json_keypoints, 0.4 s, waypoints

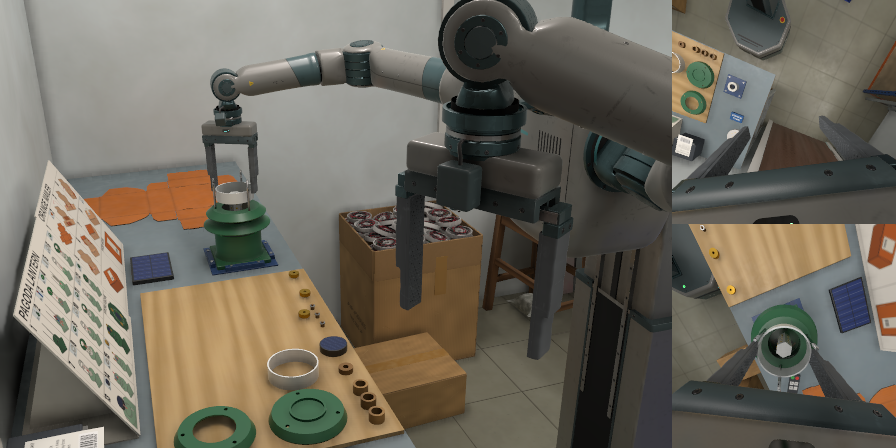R 564 -684 198, 0 1 -100, 89 -46 -1, 94. L 478 477 438, 0 0 -100, -54 84 0, 128. Base. Camera 748 1001 770, -24 -90 -38, -96 27 -2
{"right": {"points": [565.0, -684.6, 317.7, 513.9, -657.4, 198.1, 615.0, -710.2, 197.3]}, "left": {"points": [477.6, 476.7, 558.2, 437.8, 538.6, 438.0, 518.4, 414.5, 438.4]}, "base": [0.0, 0.0, 0.000]}

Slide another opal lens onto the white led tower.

{"right": {"points": [563.9, -684.4, 294.4, 517.5, -659.5, 174.6, 610.0, -707.8, 174.2]}, "left": {"points": [477.5, 476.8, 558.2, 437.7, 538.6, 437.9, 518.3, 414.5, 438.5]}}
